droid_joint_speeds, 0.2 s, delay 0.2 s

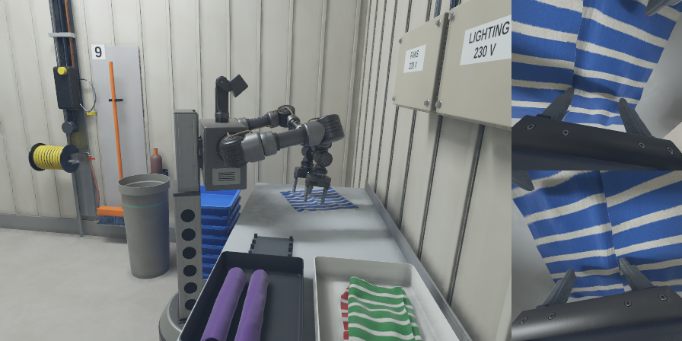R joints 105 9 -115 97 -66 20 88, 484 -82 27, -15 0 -99, 99 -1 -15, 80. L joints 105 6 -114 97 -66 21 91, 474 59 28, -15 0 -99, -99 0 15, 79. Torso joints 625. Base. Camera -124 -1482 558, 21 94 -25, 98 -22 1

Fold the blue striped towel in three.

[0.06, 0.06, 0.07, 0.13, -0.01, -0.04, 0.08, 0.27, 0.08, -0.02, 0.05, 0.05, -0.06, 0.02, 0.06, 0.28, 0.000, 0.000, 0.000, 0.00]
